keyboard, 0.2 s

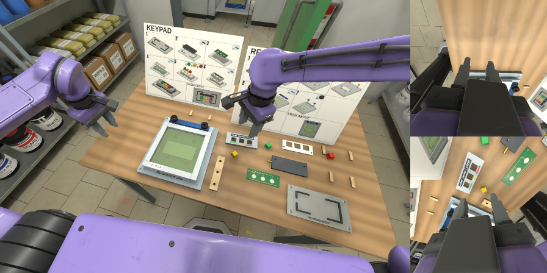R 139 419 309, 0 100 1, 42 0 -91, 50. L -325 438 318, 0 100 0, 43 0 90, 36. Base. Head 8 57. Camera 1450, 0 84 55, 100 0 0

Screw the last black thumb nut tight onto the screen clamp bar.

R> d8 r2 s5
